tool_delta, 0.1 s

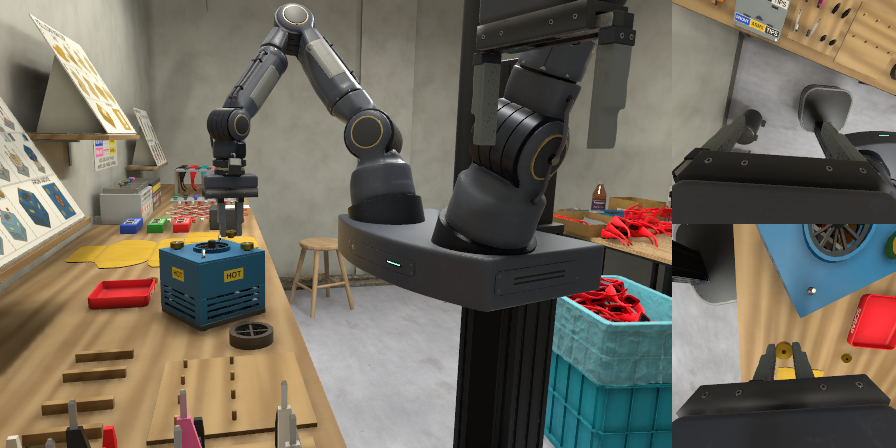R -223 204 1064, 0 100 0, -92 0 -40, 23. L 171 -6 436, 0 100 0, -47 0 88, 110. Base. Camera 337, 0 17 99, 100 -2 0

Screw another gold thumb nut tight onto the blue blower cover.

R514505486499500480487 L500500500500500500500 B500500500
